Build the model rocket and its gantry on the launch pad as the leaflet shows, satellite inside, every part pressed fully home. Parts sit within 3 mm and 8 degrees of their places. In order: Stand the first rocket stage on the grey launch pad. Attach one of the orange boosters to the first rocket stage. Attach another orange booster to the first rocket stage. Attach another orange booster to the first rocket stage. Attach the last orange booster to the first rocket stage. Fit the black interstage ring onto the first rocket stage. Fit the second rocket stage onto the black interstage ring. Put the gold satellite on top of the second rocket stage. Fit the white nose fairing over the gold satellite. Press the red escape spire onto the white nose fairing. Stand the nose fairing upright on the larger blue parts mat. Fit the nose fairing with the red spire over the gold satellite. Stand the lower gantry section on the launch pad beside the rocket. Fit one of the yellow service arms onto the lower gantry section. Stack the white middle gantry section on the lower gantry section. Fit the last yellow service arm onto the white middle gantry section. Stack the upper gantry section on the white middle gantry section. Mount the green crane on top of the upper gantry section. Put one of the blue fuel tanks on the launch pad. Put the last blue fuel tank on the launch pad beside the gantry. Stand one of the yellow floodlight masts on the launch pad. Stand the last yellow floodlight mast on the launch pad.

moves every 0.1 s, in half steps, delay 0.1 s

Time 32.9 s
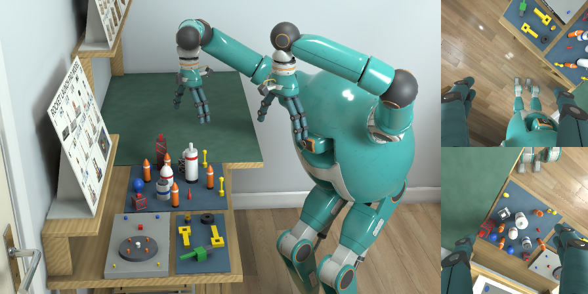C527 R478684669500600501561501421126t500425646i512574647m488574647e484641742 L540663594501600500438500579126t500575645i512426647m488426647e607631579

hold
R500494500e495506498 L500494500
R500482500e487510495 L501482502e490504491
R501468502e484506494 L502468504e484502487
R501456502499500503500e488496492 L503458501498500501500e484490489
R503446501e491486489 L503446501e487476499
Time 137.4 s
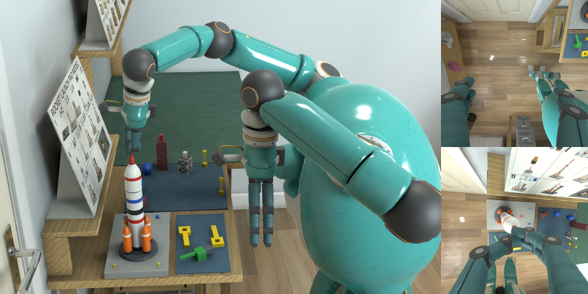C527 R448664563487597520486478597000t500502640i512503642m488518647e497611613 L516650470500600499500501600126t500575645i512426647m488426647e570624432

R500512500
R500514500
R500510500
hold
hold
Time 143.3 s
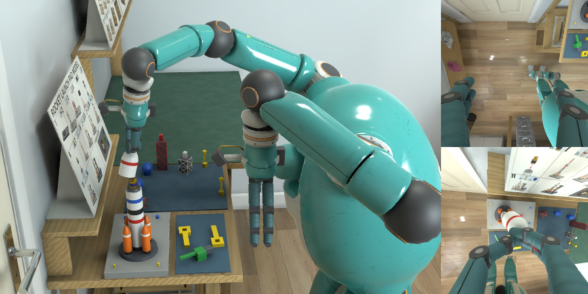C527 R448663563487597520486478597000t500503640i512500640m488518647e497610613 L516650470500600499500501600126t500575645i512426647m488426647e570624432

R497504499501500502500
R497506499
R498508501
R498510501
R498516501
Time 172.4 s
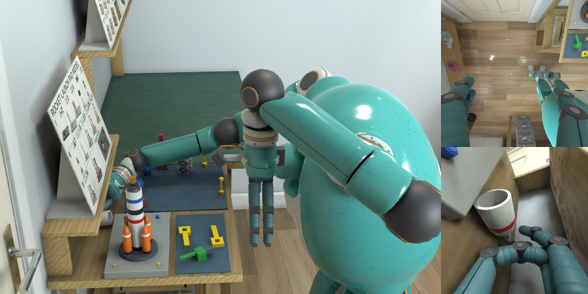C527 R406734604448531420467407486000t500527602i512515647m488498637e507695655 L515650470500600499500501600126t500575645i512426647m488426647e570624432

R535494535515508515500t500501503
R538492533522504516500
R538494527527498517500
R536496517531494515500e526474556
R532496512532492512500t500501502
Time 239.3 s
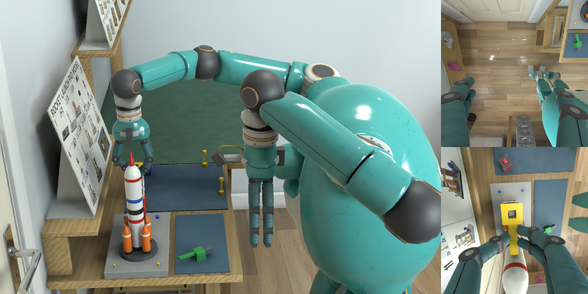C527 R446686578504600501600496504009t500485645i512511646m488511646e489633637 L516650470500600499500501600126t500575645i512426647m488426647e570624432

hold
hold
R502500499
hold
R500502500
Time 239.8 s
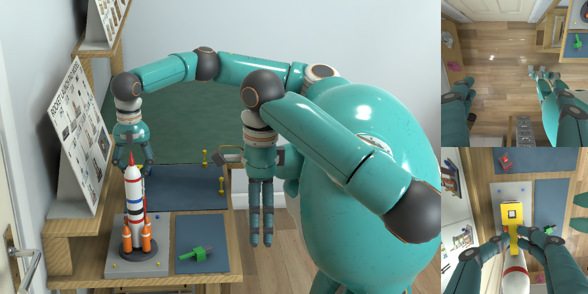C527 R446688578504600501600496504009t500485645i512511646m488511646e489634637 L516650470500600499500501600126t500575645i512426647m488426647e570624432

R498508501
R500516500e499500498
R500520500
R500518500
hold
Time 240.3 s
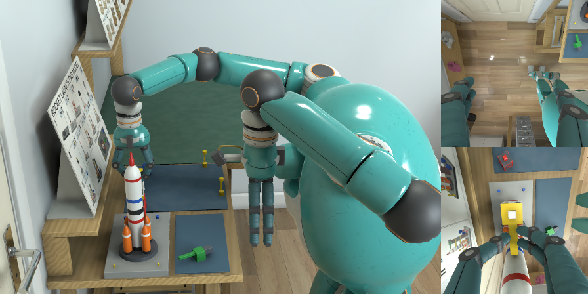C527 R446691578504600501600496504009t500485645i512511646m488511646e489635637 L516650470500600499500501600126t500575645i512426647m488426647e570624432

R500504500
Rt500509497m500492497
hold
Rt500507498i500494498m500494498
Rt500503499i500498499m500498499
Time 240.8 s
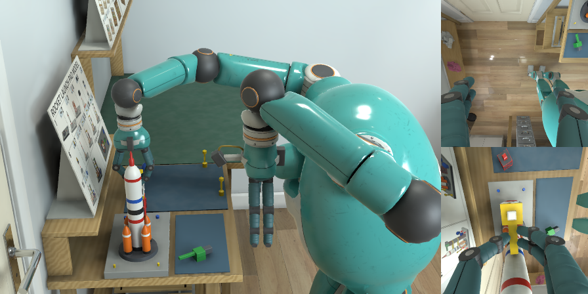C527 R446692578504600501600496504009t500485645i512511646m488511646e489635637 L516650470500600499500501600126t500575645i512426647m488426647e570624432

Rt500499500i500501500m500501500
Rt500498500i500502500m500502500
Rt500497500i500503500m500503500
Rt500496500i500504500m500504500
Rt500495500i500507500m500506500
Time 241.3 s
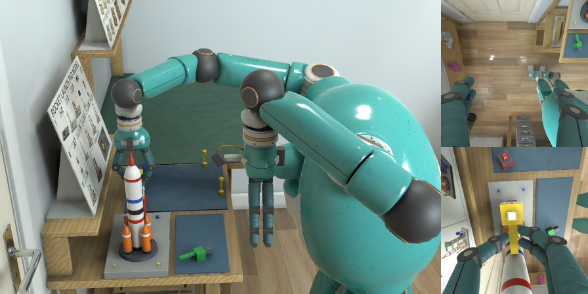C527 R446692578504600501600496504015t500482645i512514646m488514646e489636637 L515650470500600499500501600126t500575645i512426647m488426647e570624432

Rt500498500
Rt500499500m500504500
hold
hold
hold
R498480512t500491500i500509500m500509500
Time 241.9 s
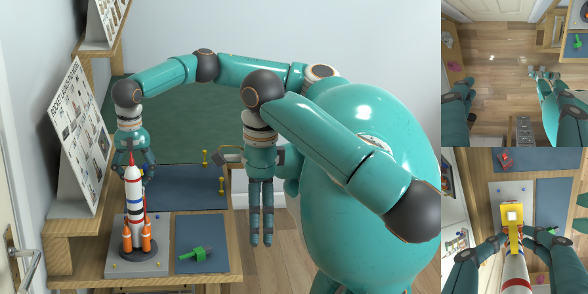C527 R446692578504600501600496504024t500479645i512520646m488520646e489636638 L516650470500600499500501600126t500575645i512426647m488426647e570624432

R497462528500504500500t500486500i500515500m500515500
R494464561500518500500i500513500
R491484595500536500500
R487502617500550500500m500503500e526496585
R486516619500560500500e529500583
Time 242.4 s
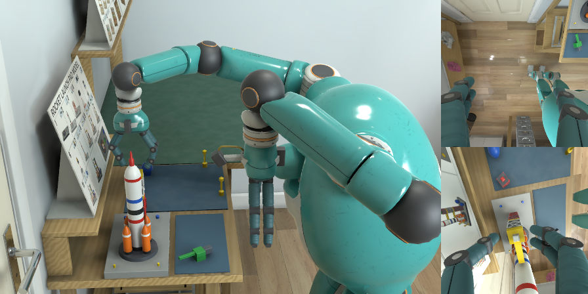C527 R444686594503600500599497486051t500465645i512534646m488534646e491633647 L516650470500600499500501600126t500575645i512426647m488426647e570624432

R487530615501564502500e532508578
R489550605501564502500e529520568
R489572581501564502500e522528551
R494598557501564502500
R497612529503560501500
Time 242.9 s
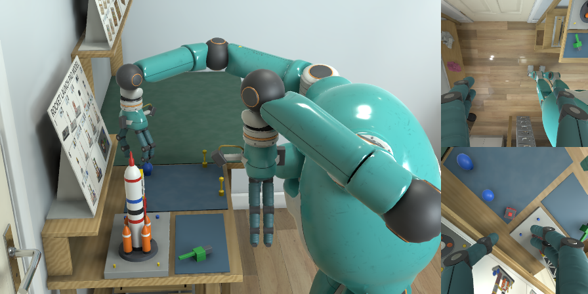C527 R441700620502600499574498433052t500465645i512534646m488534646e499636666 L516650470500600499500501600126t500575645i512426647m488426647e570624432

R498604510503550501500
R499588498501530502500
R500562500
R502532499500502500500
hold
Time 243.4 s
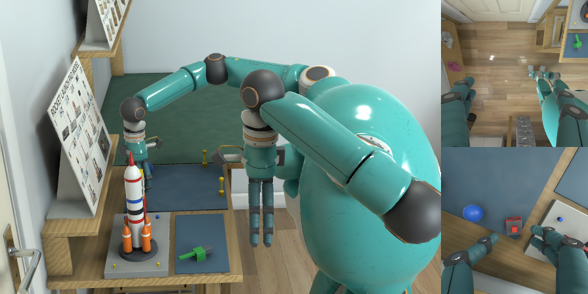C527 R441722623501600500550500413052t500465645i512534646m488534646e499648668 L515650470500600499500501600126t500575645i512426647m488426647e570624432

R500500500
hold
R500502500t500504500i500496500m500496500
R498516501t500512500i500488500m500488500
R498530501501498502500t500512500e498508496
R500542500t500511500i500489500m500489500e498514496
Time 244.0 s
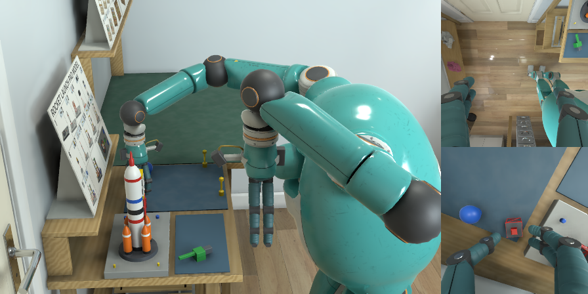C527 R441725623501600500550499413040t500471646i512528647m488528646e498650668 L516650470500600499500501600126t500575645i512426647m488426647e570624432

R500542500t500509498i500493499m500494499e498518494
R500538500t500503500i500498500m500498500
R500524500t500506498i500496499m500496499
Ri500494499m500494499
R500508500t500508498
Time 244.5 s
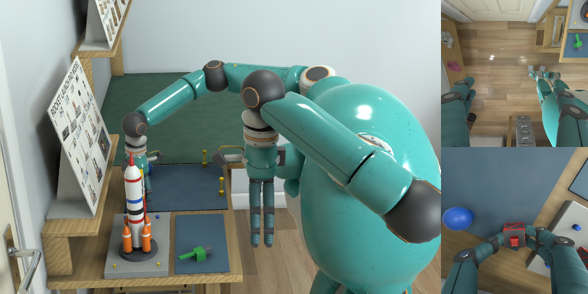C527 R441733623500600500551500414028t500477645i512522646m488523646e498653666 L516650470501600499500501600126t500575645i512426647m488426647e570624432

Rt500509497i500493498m500493498
hold
Rt500510497i500492498m500492498
Rt500511497
R500498500t500512497i500491498m500491498
R500476500
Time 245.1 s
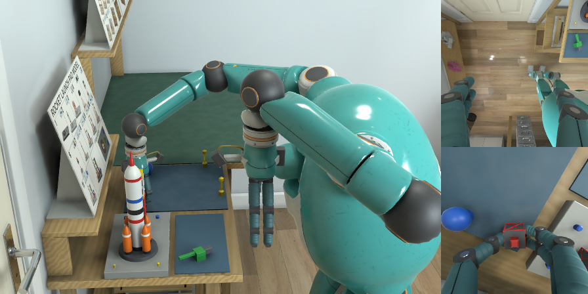C527 R441733623500600500551500414027t500478645i512522646m488522646e498654666 L516650470500600499500501600126t500575645i512426647m488426647e570624432

R500446500500502500500t500514495i500489497m500490497
R499406498498510501500t500514495m500489497
R502384495498518501500t500515494i500488496m500488496
R504374483500522500500t500515494i500487496m500487496e503434497
R505378465499526498500t500516494i500486496m500486496e497434482
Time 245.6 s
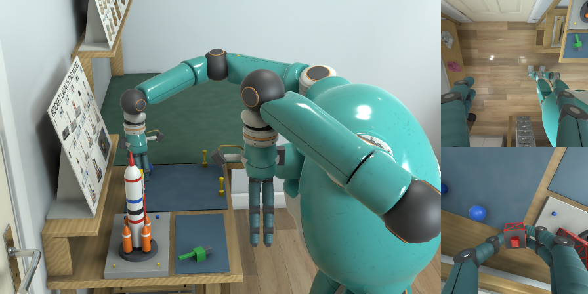C527 R441712622499600499543500410027t500479645i512522647m488522646e499645669 L516650470500600499500501600126t500575645i512426647m488426647e570624432

R507384445499528498500t500517493i500485495
R510396428500528500500t500518493m500485495
R510398417500528500500
R511410410500528500500
R512428403500526500500e482458427
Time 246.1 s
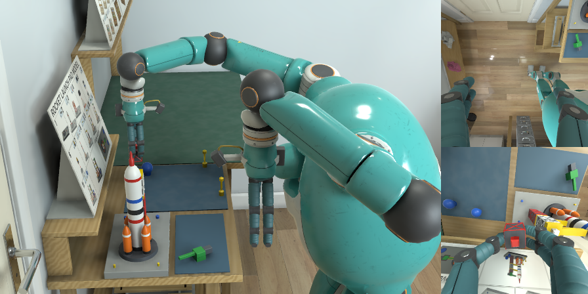C527 R443682605499600500518500402026t500479645i512522647m488522646e497630660 L516650470500600499500501600126t500575645i512426647m488426647e570624432

R513452405500522500500e484468428
R507496436500514500500e486492454
R503536472
R500536496
R500510500
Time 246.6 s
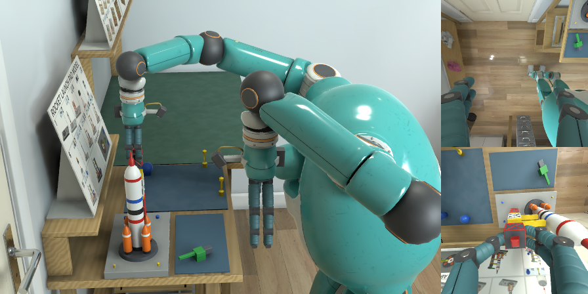C527 R446679588499600500504500400026t500479645i512522647m488522646e493626646 L515650470501600499501501600126t500575645i512426647m488426647e570624432

hold
hold
R500506500497498499500
R498510501496498500500
R498512501
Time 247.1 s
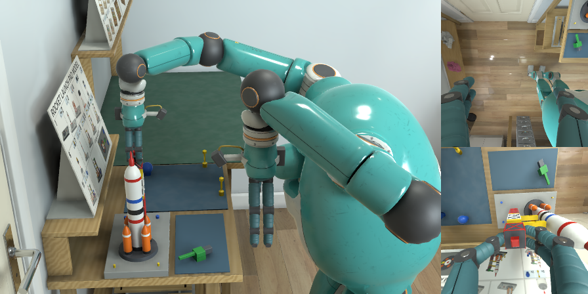C527 R446680588499600499505499400026t500479645i512522647m488522646e493627647 L516650470500600499500501600126t500575645i512426647m488426647e570624432

R500512500
R502514499
R500514500
hold
R500504500
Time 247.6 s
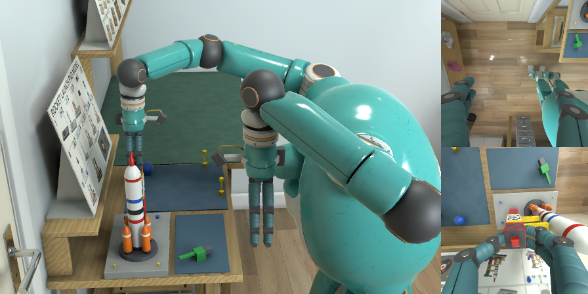C527 R445683588499600498505498400026t500479645i512522647m488522646e493629648 L516650470500600499500501600126t500575645i512426647m488426647e570624432

hold
hold
R500510500
R500522500
R500526500
R500528500
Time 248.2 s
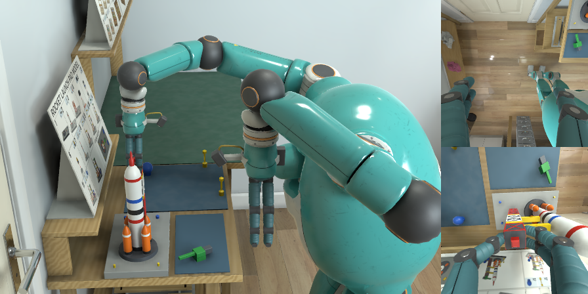C527 R445685588498600498505498400026t500479645i512522646m488522646e492630648 L516650470500600499500501600126t500575645i512426647m488426647e570624432

R500528500501500497500i500484495m500484495
R500522500t500521492
R500506500t500523491i500482494m500482494
R500492500t500524490i500481494m500481494
R500490500
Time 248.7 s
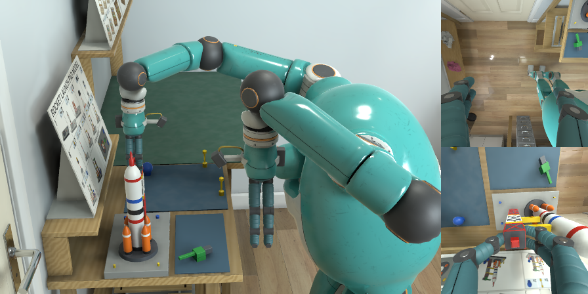C527 R445685588499600498505498400026t500479645i512522646m488522646e492630648 L516651470501600499501501600126t500575645i512426647m488426647e570624432

R500490500
hold
Rt500522491i500482494m500482494
Rt500516494i500487496m500487496
R500496500t500506498i500495499m500495499
R500500500t500499500i500501500m500501500
R502502499t500498500i500502500m500502500
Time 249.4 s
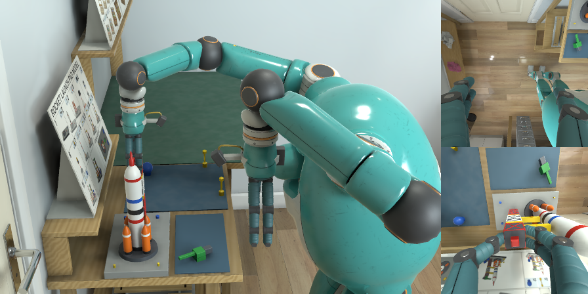C527 R445685588499600498505498400027t500478645i512522647m488522647e492630648 L515650470500600499500501600126t500575645i512426647m488426647e570624432

Rt500497500i500503500m500503500
Rt500497500i500504500m500504500
Rt500494500i500505500m500505500
hold
hold
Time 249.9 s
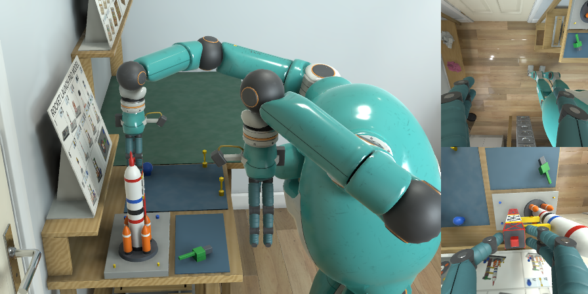C527 R445685588499600498505498400036t500473645i512527647m488527647e492630648 L515650470500600499500501600126t500575645i512426647m488426647e570624432

hold
hold
R500476500t500498500i500503499m500502499e503482497
R507454495e506470493
R530448478500494500500i500502500m500502500
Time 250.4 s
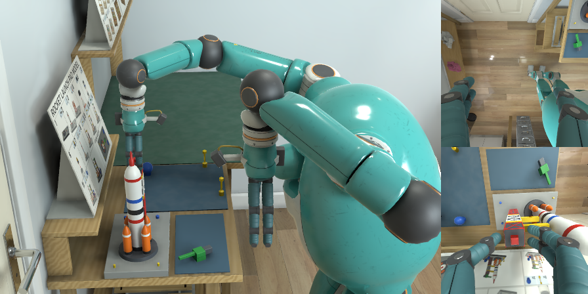C527 R446682588499600498505498400044t500469645i512530647m488530647e492629648 L515650470500600499501501600126t500575645i512426647m488426647e570624432

R555464461500488500500i500501500
R568508451502484499500
R573552447502480499500
R575576446501478497500
R575578446499478498500e489526481
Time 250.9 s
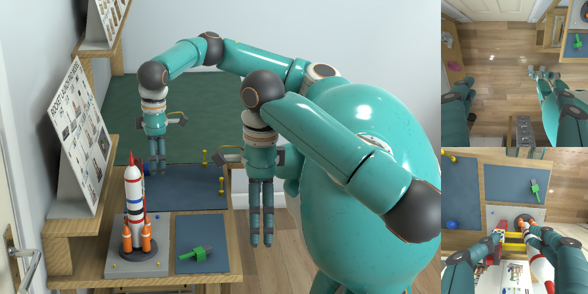C527 R462683577499600499519499402046t500468645i512531647m488531647e493626646 L516650470501600499500501600126t500575645i512426647m488426647e570624432

R575578446500478500500
R574578448502478499500
R567588454502478499500
R556594458500478500500
R543602468500480500500
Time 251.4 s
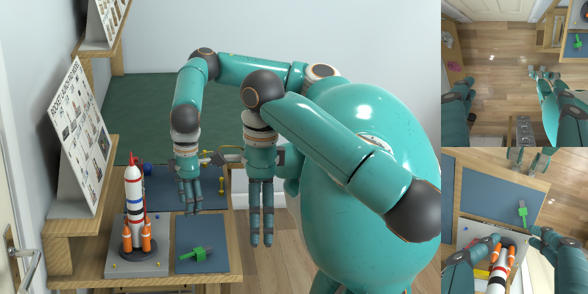C527 R481705563500600500539500408046t500468645i512531647m488531647e489635638 L516650470500600499500501600126t500575645i512426647m488426647e570624432

R528600479500484500500e493554473
R516584491500490500500e497544482
R506560498e499532492
R500532500
hold
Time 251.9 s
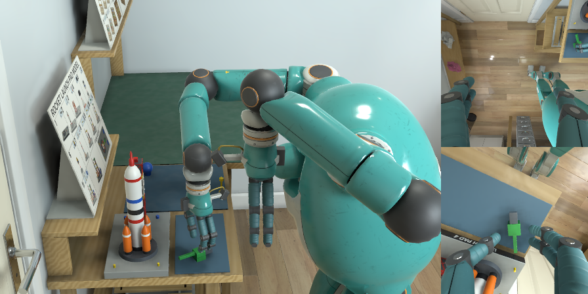C527 R487727559500600501548500412046t500468645i512531647m488531647e488648632 L516650470500600499500501600126t500575645i512426647m488426647e570624432

hold
hold
R500512500t500508500i500492500m500491500
R500524500t500512500i500488500m500488500
R501532502t500512500i500488500m500487500
R500532500t500503499i500498499m500497499
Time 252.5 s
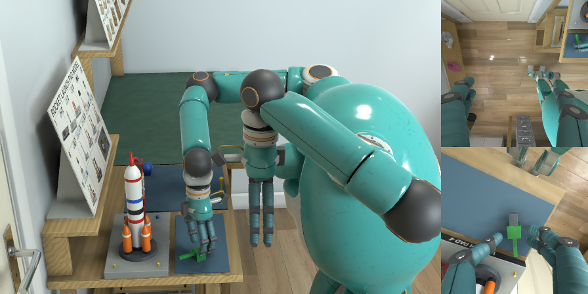C527 R487730559500600500548500412035t500474645i512526647m488525647e488651631 L516650470500600499500501600126t500575645i512426647m488426647e570624432

R500526500t500514495i500489497m500488496
R500518500t500503499i500498499m500497499
Rt500513496i500489497m500489497
Rt500524489i500481493m500480493
Rt500533482i500474489m500473488
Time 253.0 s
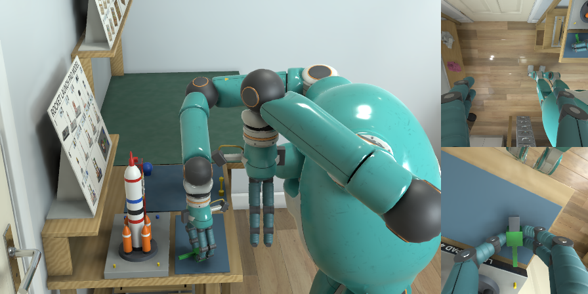C527 R487735559500600500548500412020t500481644i512519645m488518646e488654631 L516650470500600499500501600126t500575645i512426647m488426647e570624432

Rt500532483i500475490m500475489
Rt500530484i500477491
Rm500476490
R500500500t500529485i500478491m500477490
R500478500
R500448500500496500500t500528486
R498412501500484500500
R496388502500470500500m500477491e503430512
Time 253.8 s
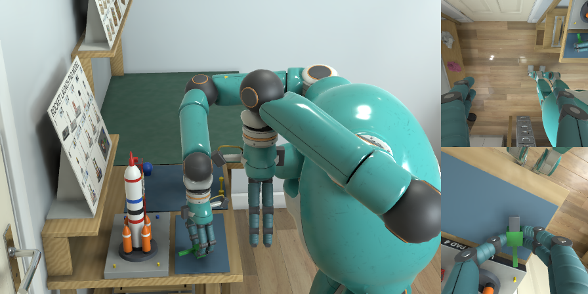C527 R486730559500600500549500413019t500481644i512518645m488518646e488651632 L515650470500600499500501600126t500575645i512426647m488426647e570624432

R484378509500456500500e505426517
R471380519501448497500e509434525
R453394533501444497500e510450533
R436400543500444500500e513458536
R426412552500444500500t500527487i500479492m500478491e512468534
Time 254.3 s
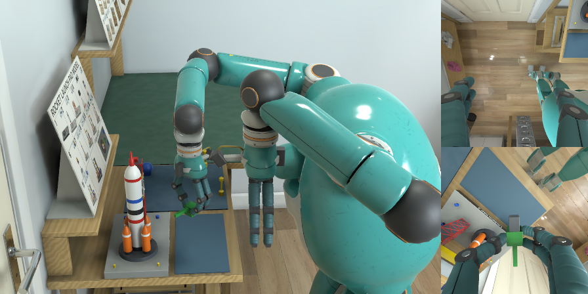C527 R480699563500600500579500439019t500482644i512518645m488518646e489634638 L516650470500600499500501600126t500575645i512426647m488426647e570624432

R422418556500444500500e512472528
R419424559502442499500
R417424560500444500500t500526488
R417432560500450500500
R421444558501458502500t500525488i500479492
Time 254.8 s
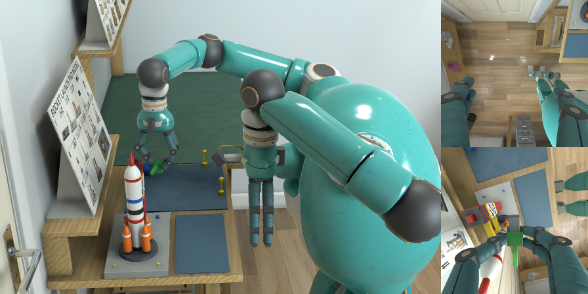C527 R459677578501600500599499486019t500482644i512519646m488518646e492627645 L516650470500600499500501600126t500575645i512426647m488426647e570624432

R441482541501472502500i500480492m500479491
R465516524
R483522512
hold
R500502500501500502500
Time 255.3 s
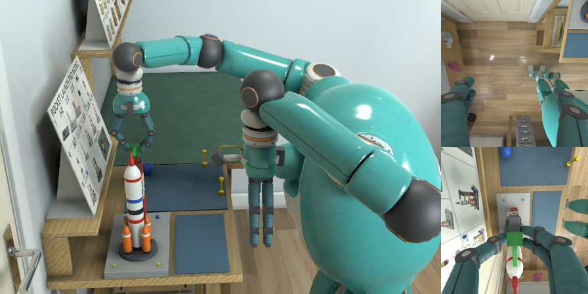C527 R445673588502600500600498507020t500482644i512519646m488518646e492627644 L515650470500600499500501600126t500575645i512426647m488426647e570624432

Rt500524489
hold
R500506500498500501500
R500510500496500500500
R500512500
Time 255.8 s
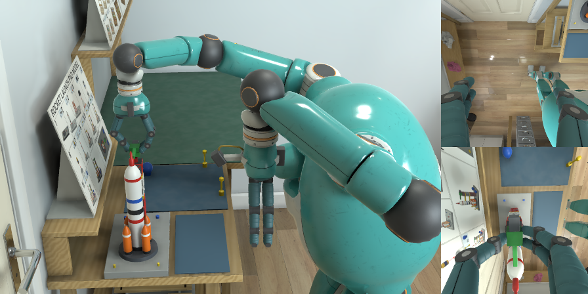C527 R445673588501600500600499507020t500481644i512519646m488518646e492628645 L515650470500600499500501600126t500575645i512426647m488426647e570624432

R500510500
R499512498
R499514498
R500510500e501498502
hold
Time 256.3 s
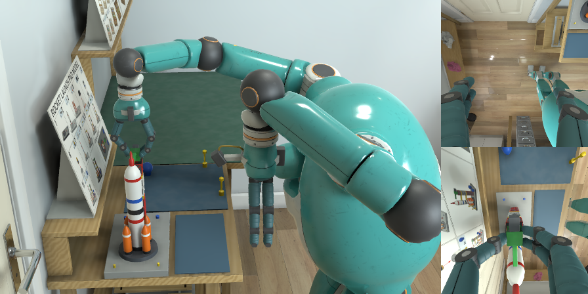C527 R445677588501600498600499507020t500481644i512519646m488518646e492630646 L516650470500600499500501600126t500575645i512426647m488426647e570624432

hold
hold
R500512500
R500520500
R500524500
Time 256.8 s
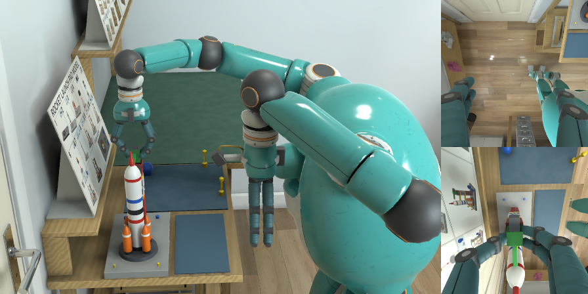C527 R445678588501600498600499507020t500481644i512519646m488518646e492629646 L516650470500600499500501600126t500575645i512426647m488426647e570624432

R500530500
R500530500t500526488
R498526501
R498510501t500527486i500479492m500478491
R500494500
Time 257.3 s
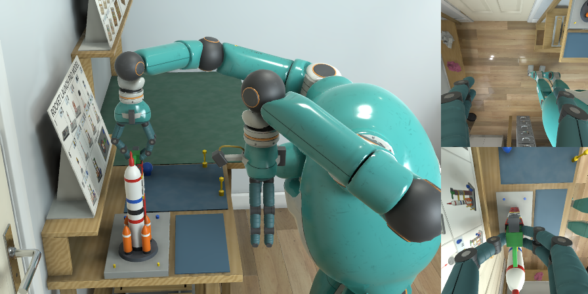C527 R445679588500600498600500507019t500481644i512518645m488518645e492630646 L516650470500600499500501600126t500575645i512426647m488426647e570624432

R500492500
hold
hold
hold
R499498498t500521491i500484494m500483494
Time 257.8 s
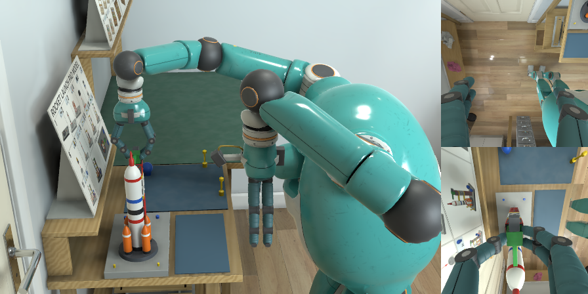C527 R445678588501600498600499507020t500481644i512519646m488518646e492630646 L515650470500600499500501600126t500575645i512426647m488426647e570624432

R499502498t500507497i500494498m500494498
Rt500499500i500501500m500501500
R500502500t500498500i500502500m500502500
Rt500497500i500503500m500503500
Rt500496500i500504500m500504500
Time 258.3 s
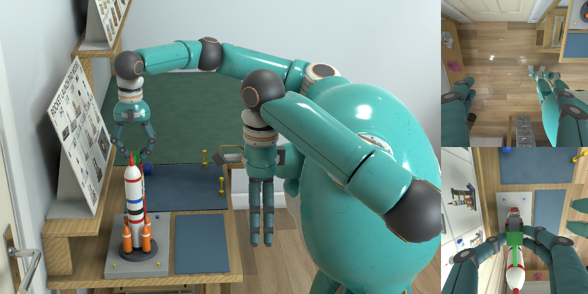C527 R445678588501600498600499507024t500479644i512521646m488520646e492630646 L516650470500600499500501600126t500575645i512426647m488426647e570624432

Rt500495500i500505500m500506500
Rt500496501
R502504504t500495501i500504501m500505500
R502514521498502501500t500488501i500511501m500511500
R504528544494504501500t500488500i500511500m500511500
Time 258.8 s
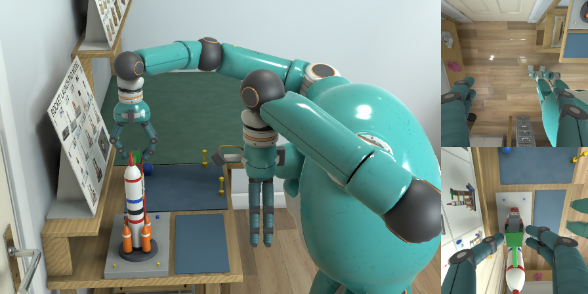C527 R445679588501600498600499507037t500472645i512527646m488527646e492630646 L516650470500600499500501600126t500575645i512426647m488426647e570624432

R507546571484514498500i500509500e527526587
R509560592476524500500
R510566603470528502500
R509568605467530504500
R503568603467530505500
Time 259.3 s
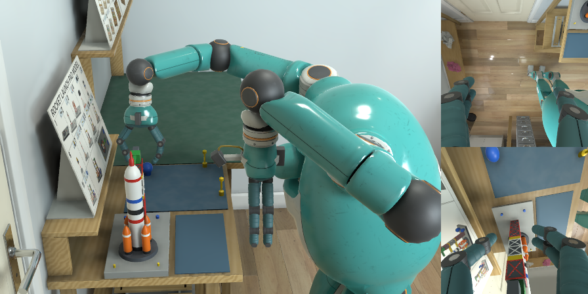C527 R447693610498598479599500489058t500462645i512537647m488537646e501639670 L515650470500600499500501600126t500575645i512426647m488426647e570624432

R496568602468530507500e579534586
R485570602469530509500e574532570
R475570598470530511500e562536552
R468572592474528511500
R465568585479524511500
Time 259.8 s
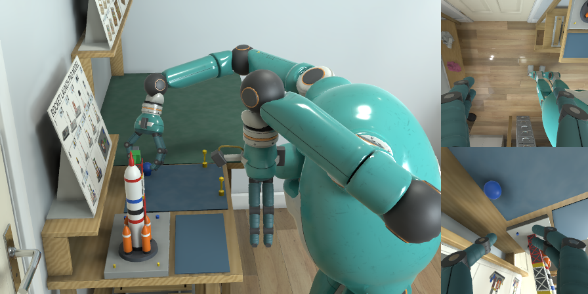C527 R443711636481587454592500462058t500462645i512537647m488537646e520649692 L516650470500600499500501600126t500575645i512426647m488426647e570624432

R473560558485514506500
R482550534
R491528515
hold
R500500500
